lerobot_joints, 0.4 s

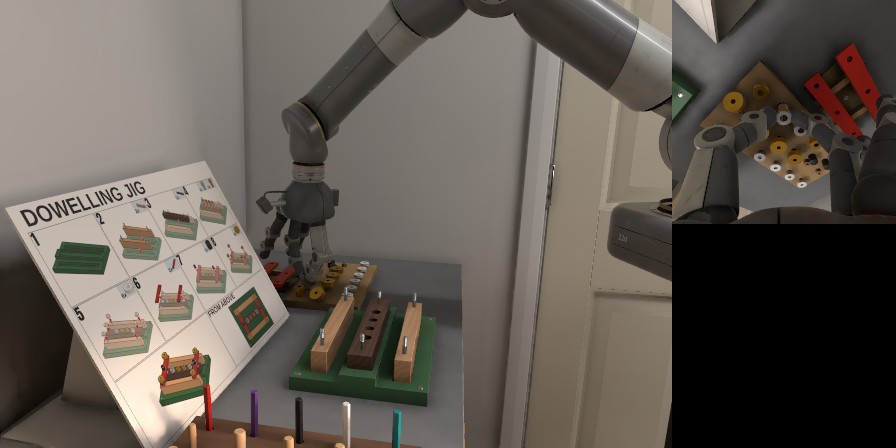R joints 10 51 -34 87 17 57 0, 590 -346 912, 2 -5 -100, 37 -93 6, 16, tips 0 -21 175, 30 113 166, 0 18 177, -30 110 169. Torso joints 799. Base. Camera 743 673 1243, -20 -95 -23, -98 20 2
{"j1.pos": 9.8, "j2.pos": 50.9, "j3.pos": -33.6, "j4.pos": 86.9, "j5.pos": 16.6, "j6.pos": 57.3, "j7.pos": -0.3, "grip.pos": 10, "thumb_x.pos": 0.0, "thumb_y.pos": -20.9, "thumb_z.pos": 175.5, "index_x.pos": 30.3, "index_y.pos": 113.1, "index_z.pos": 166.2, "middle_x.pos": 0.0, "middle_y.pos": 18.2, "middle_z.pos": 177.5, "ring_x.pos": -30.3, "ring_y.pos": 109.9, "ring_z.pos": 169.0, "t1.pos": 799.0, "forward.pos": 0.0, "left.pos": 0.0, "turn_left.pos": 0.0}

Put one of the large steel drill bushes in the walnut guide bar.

{"j1.pos": 8.5, "j2.pos": 45.4, "j3.pos": -33.9, "j4.pos": 88.8, "j5.pos": 12.2, "j6.pos": 60.6, "j7.pos": -4.0, "grip.pos": 1, "thumb_x.pos": 0.0, "thumb_y.pos": -12.2, "thumb_z.pos": 172.7, "index_x.pos": 30.3, "index_y.pos": 100.3, "index_z.pos": 174.5, "middle_x.pos": 0.0, "middle_y.pos": 4.2, "middle_z.pos": 172.5, "ring_x.pos": -30.3, "ring_y.pos": 107.8, "ring_z.pos": 170.0, "t1.pos": 799.0, "forward.pos": 0.2, "left.pos": 0.0, "turn_left.pos": 0.0}
